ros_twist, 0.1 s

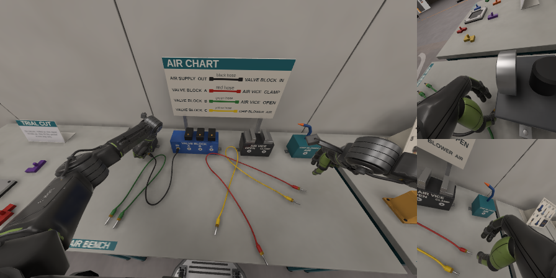R 409 -371 202, 1 0 -100, 87 -50 1, 28, tips 15 25 124, 24 68 126, 6 68 125, -10 40 66, -22 39 60. L 577 371 40, 26 1 -97, 56 -82 14, 32, tips 15 -23 124, 24 -71 125, 6 -70 125, -10 -41 64, -22 -39 59. Base. Camera 105 3 628, 71 4 -70, 5 -100 0

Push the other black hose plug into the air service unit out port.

right_twist: {linear: {x: -0.001, y: -0.004, z: -0.001}, angular: {x: 0.00, y: 0.00, z: 0.00}}
right_gripper: {position: 0.028}
right_thumb: {thumb_x: 0.000, thumb_y: 0.000, thumb_z: 0.000}
right_index: {index_x: 0.000, index_y: 0.000, index_z: 0.000}
right_middle: {middle_x: 0.000, middle_y: 0.000, middle_z: 0.000}
right_ring: {ring_x: 0.000, ring_y: 0.000, ring_z: 0.000}
right_little: {little_x: 0.000, little_y: 0.000, little_z: 0.000}
left_twist: {linear: {x: 0.012, y: -0.027, z: -0.022}, angular: {x: 0.14, y: 0.20, z: 0.37}}
left_gripper: {position: 0.032}
left_thumb: {thumb_x: 0.000, thumb_y: 0.000, thumb_z: 0.000}
left_index: {index_x: 0.000, index_y: 0.000, index_z: 0.000}
left_middle: {middle_x: 0.000, middle_y: 0.000, middle_z: 0.000}
left_ring: {ring_x: 0.000, ring_y: 0.000, ring_z: 0.000}
left_little: {little_x: 0.000, little_y: 0.000, little_z: 0.000}
cmd_vel: {linear: {x: 0.000, y: 0.000}, angular: {z: 0.00}}
